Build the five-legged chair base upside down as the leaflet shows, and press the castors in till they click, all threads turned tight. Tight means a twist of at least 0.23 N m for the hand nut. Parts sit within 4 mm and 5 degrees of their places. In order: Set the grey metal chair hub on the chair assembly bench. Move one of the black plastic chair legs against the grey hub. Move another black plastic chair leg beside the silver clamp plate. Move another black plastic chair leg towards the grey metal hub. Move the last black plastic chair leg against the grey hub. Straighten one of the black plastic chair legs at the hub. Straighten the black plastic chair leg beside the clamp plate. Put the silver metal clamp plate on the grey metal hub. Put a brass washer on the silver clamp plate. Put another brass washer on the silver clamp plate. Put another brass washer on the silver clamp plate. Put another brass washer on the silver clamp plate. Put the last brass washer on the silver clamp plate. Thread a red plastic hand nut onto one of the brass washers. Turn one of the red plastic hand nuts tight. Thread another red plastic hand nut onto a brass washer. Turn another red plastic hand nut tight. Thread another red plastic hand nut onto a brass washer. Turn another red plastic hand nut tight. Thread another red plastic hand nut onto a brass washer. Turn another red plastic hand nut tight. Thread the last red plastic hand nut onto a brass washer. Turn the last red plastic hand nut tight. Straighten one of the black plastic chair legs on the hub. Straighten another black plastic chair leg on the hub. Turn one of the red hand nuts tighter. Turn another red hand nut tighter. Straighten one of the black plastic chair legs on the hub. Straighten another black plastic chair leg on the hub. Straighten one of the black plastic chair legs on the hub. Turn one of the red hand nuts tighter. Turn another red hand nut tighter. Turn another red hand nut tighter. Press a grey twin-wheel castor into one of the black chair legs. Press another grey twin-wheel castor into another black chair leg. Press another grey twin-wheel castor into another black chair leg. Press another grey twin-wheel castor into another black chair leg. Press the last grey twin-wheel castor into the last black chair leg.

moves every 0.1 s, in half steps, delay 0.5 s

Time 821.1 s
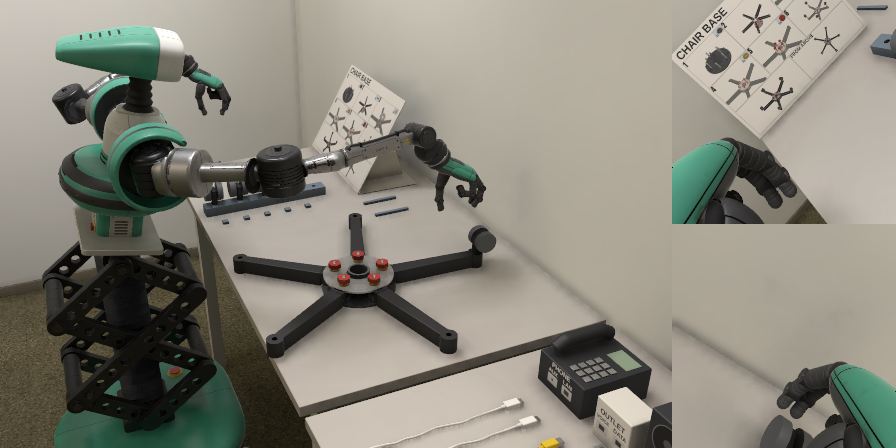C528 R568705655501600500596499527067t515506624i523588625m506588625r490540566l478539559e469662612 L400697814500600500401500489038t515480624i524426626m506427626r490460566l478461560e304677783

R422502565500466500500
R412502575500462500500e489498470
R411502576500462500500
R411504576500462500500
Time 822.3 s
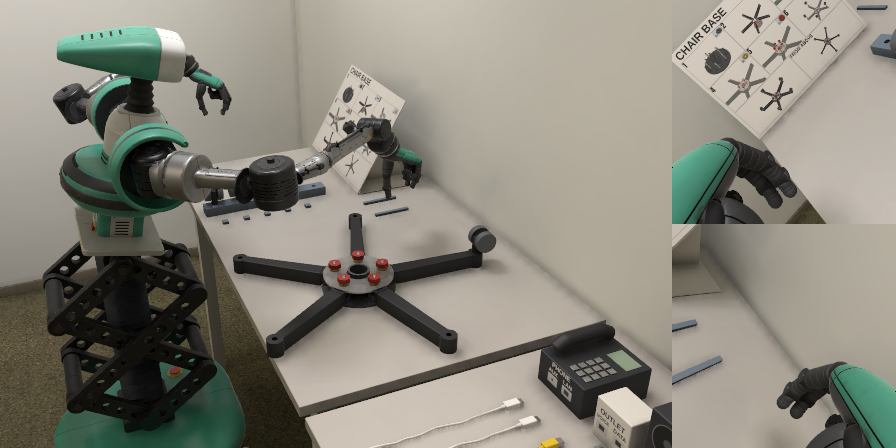C528 R534708686501600500569499572067t515506624i523588625m506588625r490540566l479539559e465664602 L400697814500600500401500489038t515480624i524426626m506427626r490460566l478461560e304677783

R414502574501462502500
R414504574500462500500
R412504575500462500500e512502551
R412506575500462500500e511500558
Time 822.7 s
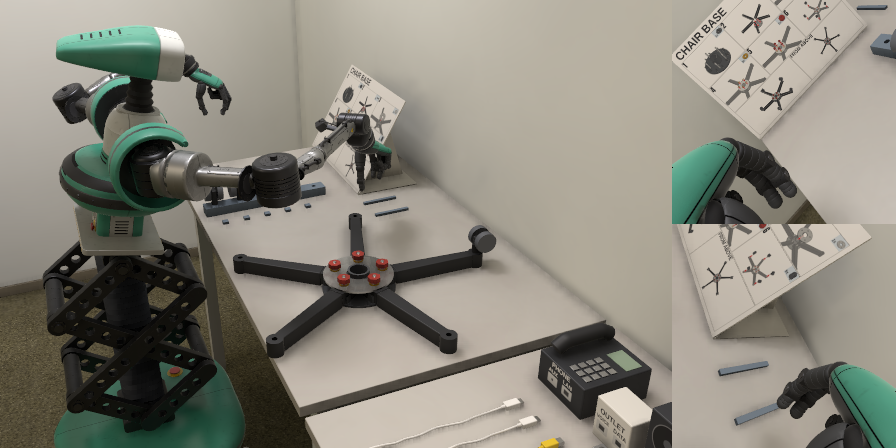C528 R516709702501600500547499589067t515506624i523588625m506588625r490540566l479539559e466663605 L400697814500600500401500489038t515480624i524426626m506427626r490460566l478461560e304677783

R414504574500462500500e509504565
R415502576503462501500e505508566
R414506574501462502500e502510574
R416504572500464500500e499510577
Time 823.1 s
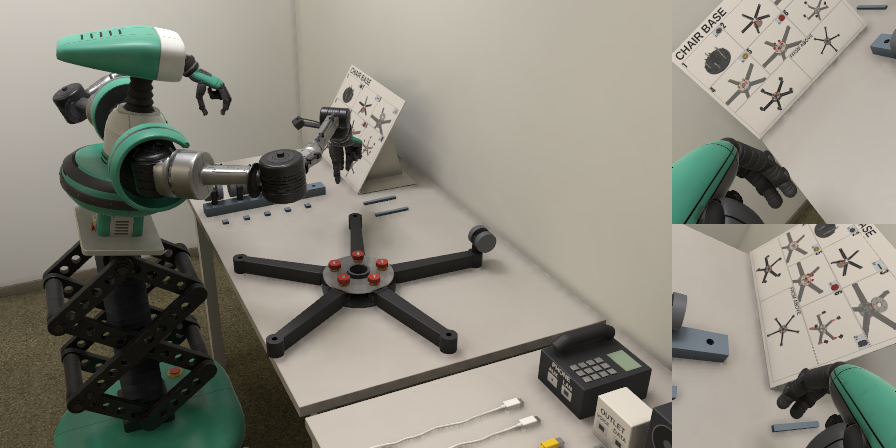C528 R498710718500600500520500598067t515506624i523588625m506588625r490540566l479539559e469665614 L400697814500600500401500489038t515480624i524426626m506427626r490460566l478461560e304677783

R419504568500466500500e493510575
R435504556502472499500e492510560
R455500540503480501500e491506546
R477502519501490502500
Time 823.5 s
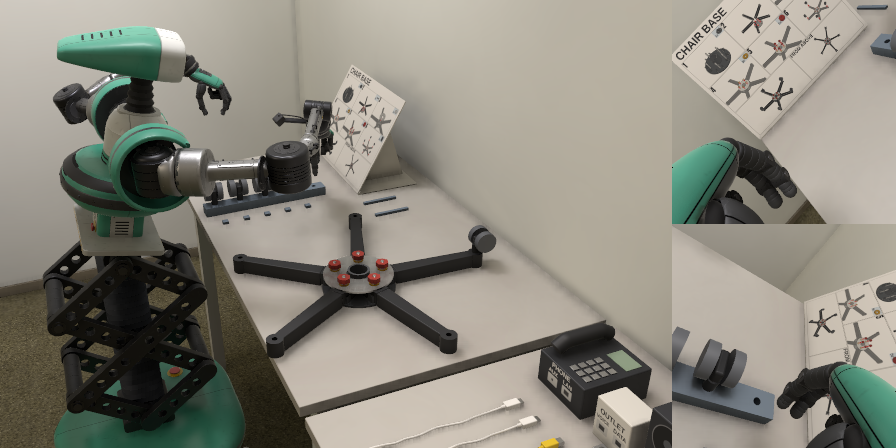C528 R480711734500600500492500600067t515506624i523588625m506588625r490540566l479539559e471666628 L400697814500600500401500489038t515480624i524426626m506427626r490460566l478461560e304677783

R491498505500496500500
hold
hold
R504524499
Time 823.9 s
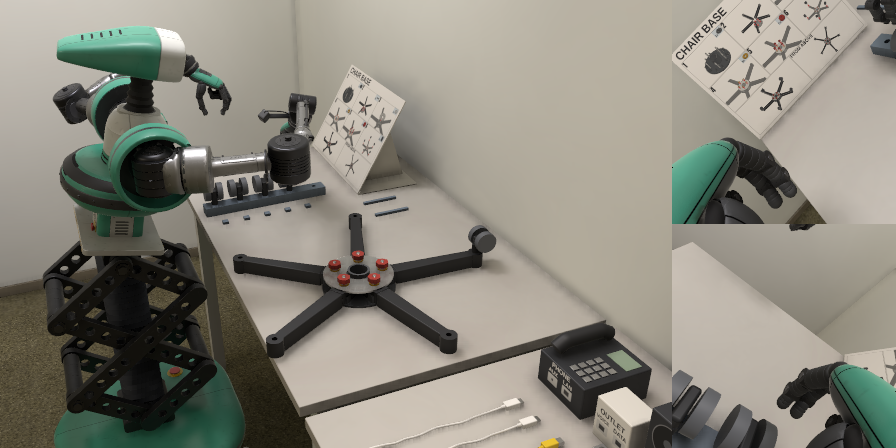C528 R465712747500600500470500595067t515506624i523588625m506588625r490540566l479539559e470667643 L400697814500600500401500489038t515480624i524426626m506427626r490460566l478461560e304677783

R508546497
R507554495500502500500
R503546497
R500538500
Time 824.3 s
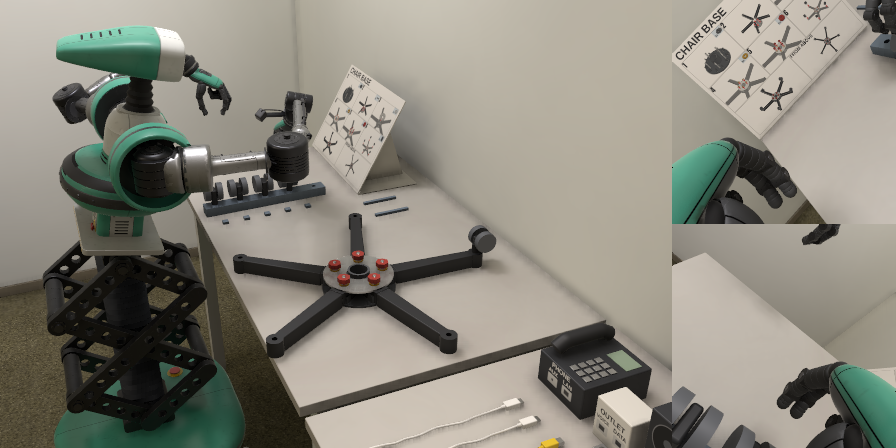C528 R460712751500600500463500593067t515506624i523588625m506588625r490540566l479539559e469668646 L400697814500600500401500489038t515480624i524426626m506427626r490460566l478461560e304677783

R500532500
R500518500
hold
hold
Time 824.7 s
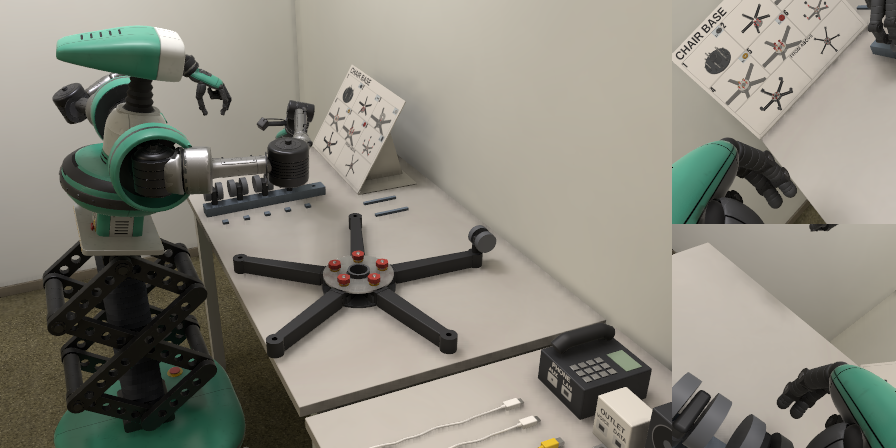C528 R461720751500600500464500593067t515506624i523588625m506588625r490540566l479539559e469672646 L400697814500600500401500489038t515480624i524426626m506427626r490460566l478461560e304677783

hold
hold
Rt500504500i500496500m500497500
Rt500506500i500494500m500495500
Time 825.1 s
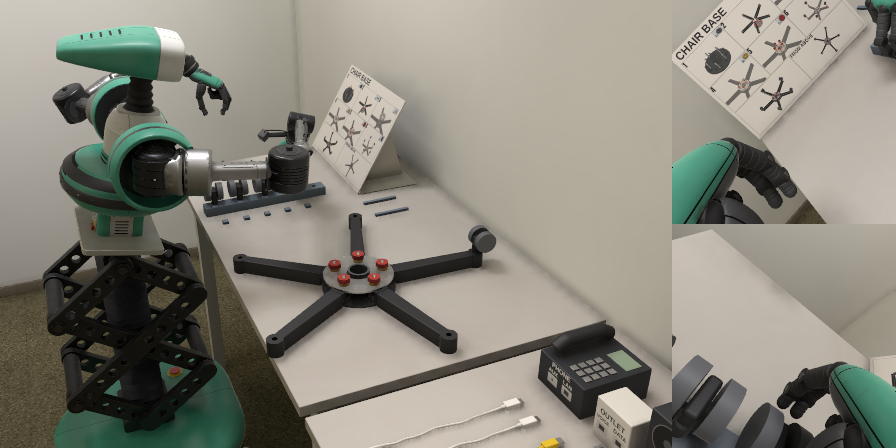C528 R461726751500600500464500593067t515506624i523588625m506588625r490540566l479539559e469675646 L400697814500600500401500489038t515480624i524426626m506427626r490460566l478461560e304677783

Rt500506500i500494500m500495500
Rt500505500i500495500m500495500
Rt500505500i500495500m501495500
Ri500495500m501495500
Rt500504500i500495500m500495500
Rt500504500i500495500m500495500
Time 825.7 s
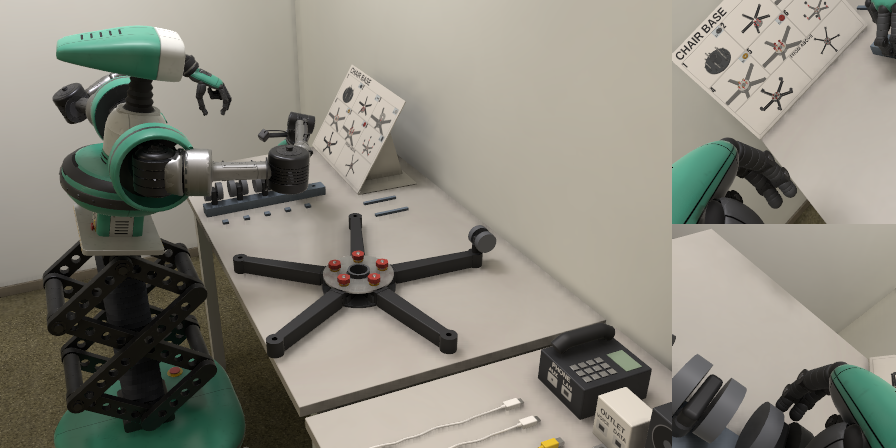C528 R461727751500600500464500593059t515510624i523583625m506584625r490540566l479539559e469675646 L400697814500600500401500489038t515480624i524426626m506427626r490460566l478461560e304677783

Rt500504500i500501500m500501500
Rt500504500
Ri500497500m500497499
Rt501509498i500493499m499491498r500501498l500500498
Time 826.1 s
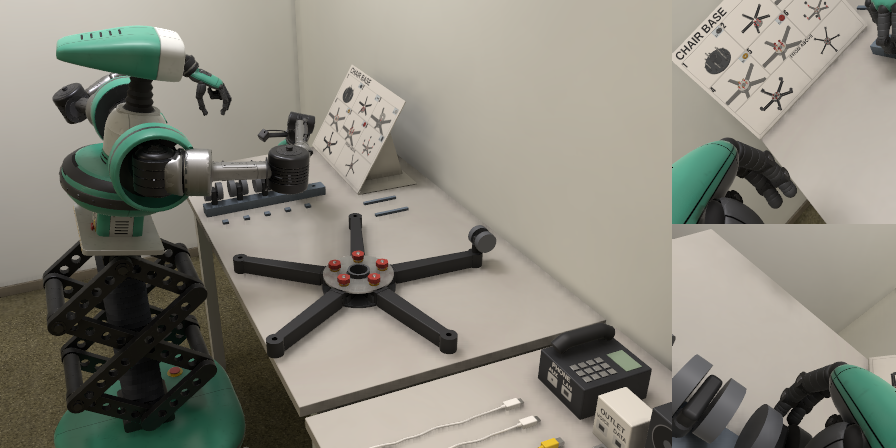C528 R461726751500600500464500593049t515515624i523578625m507579625r490540566l479539559e469675646 L400697814500600500401500489038t515480624i524426626m506427626r490460566l478461560e304677783

Rt501516496i499489498m499487497r500500497l501500497
Rt501518496r500500497
Ri499490498m500488497r500500497l501501497
Ri500491499r500500497
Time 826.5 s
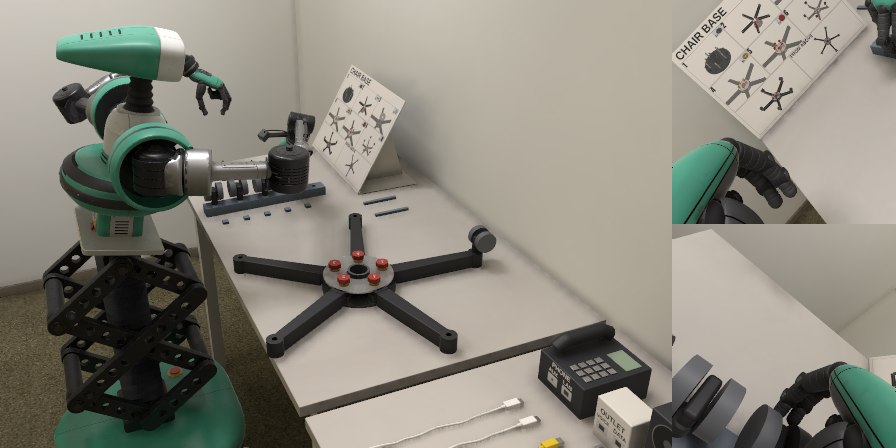C528 R461726751500600500464500593045t515519624i523578625m507579625r490540566l479539559e469675646 L400697814500600500401500489038t515480624i524426626m506427626r490460566l478461560e304677783

Rr500500497l500500498
Rt501518496i500494499r500501497l500500498
Rt501519496m499486497l500500498
Rr500501497l500501498
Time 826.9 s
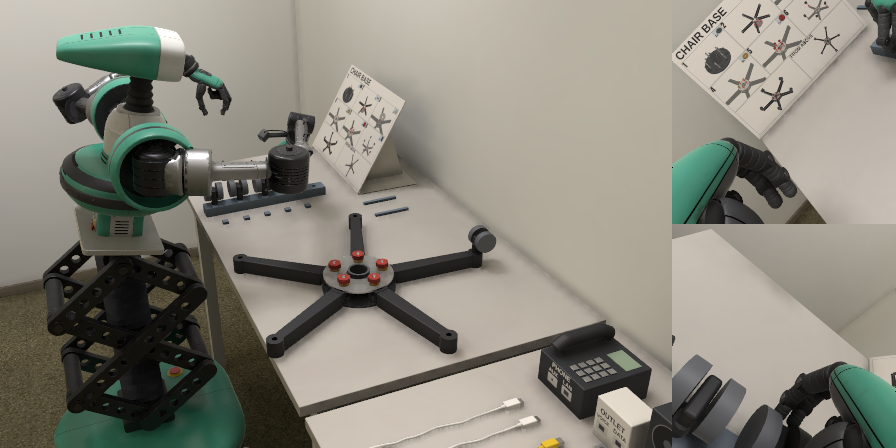C528 R461727751500600500464500593041t515520624i523575625m506576625r490540563l479539557e469675646 L400697814500600500401500489038t515480624i524426626m506427626r490460566l478461560e304677783

hold
hold
Rr500501499l500501499
R500490500
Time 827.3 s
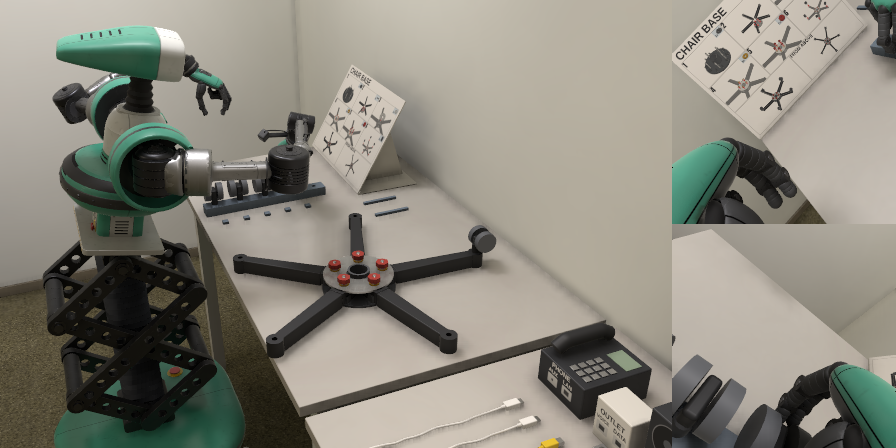C528 R461726751500600500464500593039t515520624i523571625m507577625r490541559l479540553e469675646 L400697814500600500401500489038t515480624i524426626m506427626r490460566l478461560e304677783

R498478501e502484499
R498470501e502480499
R498466501e502482499
R500450500e502478499
R499438498e501474502
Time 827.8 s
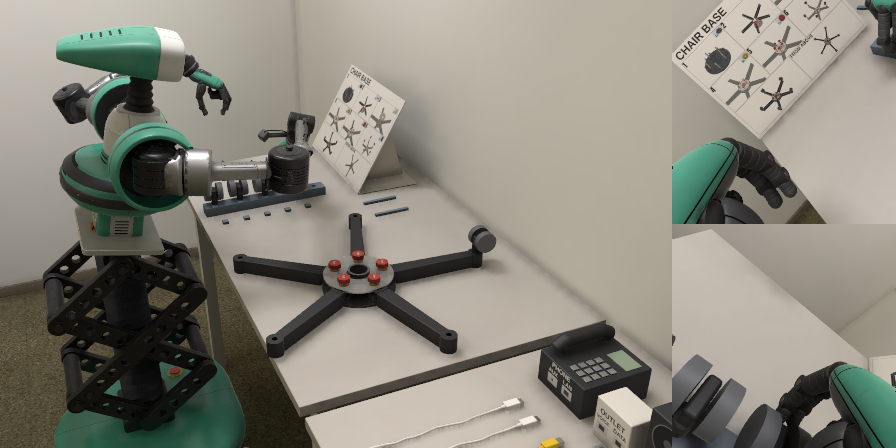C528 R461726751500600500464500593039t515521624i522571624m507577626r490542556l478541551e469675646 L400697814500600500401500489038t515480624i524426626m506427626r490460566l478461560e304677783

R499436498e500472500
R499448498e499476498
R500470500t499518496i501495500m499486496r499501499e500486500
hold
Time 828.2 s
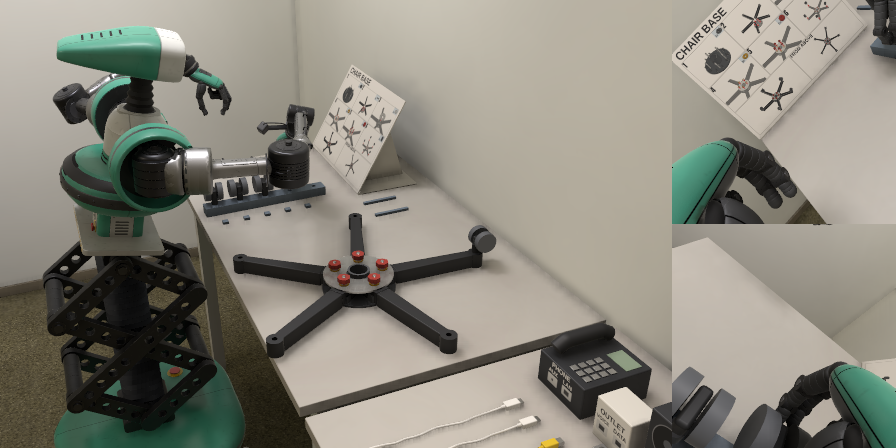C528 R461720751500600500464500593039t516521624i522571624m507577626r490542556l478542551e469672646 L400697814500600500401500489038t515480624i524426626m506427626r490460566l478461560e304677783

hold
hold
R518498480501504502500
R541498460501510502500
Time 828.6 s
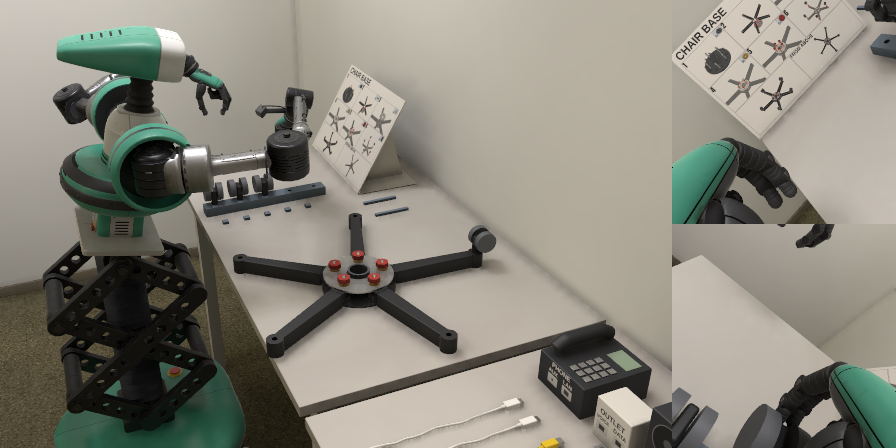C528 R461708751500600500464500593039t516521624i522571625m507577626r490542556l478542551e470667646 L400697814500600500401500489038t515480624i524426626m506427626r490460566l478461560e304677783

R563500439503514501500
R574500428503518501500e507502425
R581500423501518502500e502500425
R581498423501518502500e497502429
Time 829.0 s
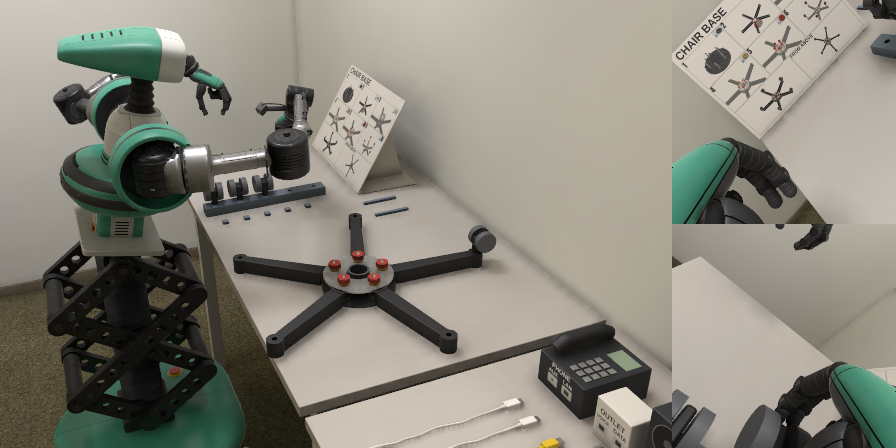C528 R461708751500600500464500593038t515521624i523571625m506577626r490543556l478542551e470666646 L400697814500600500401500489038t515480624i524426626m506427626r490460566l478461560e304678783

R580500422501520502500e495506434
R580500422501520502500e493504434
R580500422501520502500e491504441
R581498423501518502500e489504447
